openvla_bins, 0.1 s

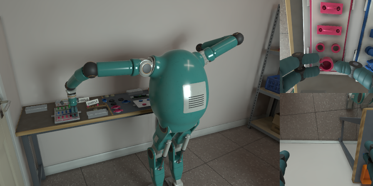R 516 -172 1775, -1 92 38, -90 16 -41, 126, tips 0 -75 146, 12 74 147, -12 74 147. L -480 164 1440, -2 92 39, -39 -37 84, 22, tips 0 21 129, 12 -19 131, -12 -18 131. Base. Camera 722, 1 -93 -38

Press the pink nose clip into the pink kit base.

128 128 128 128 128 128 255 128 128 128 128 128 128 128 128 128 128 127 128 128 128 128 44 128 128 128 128 128 128 128 128 128 128 128 128
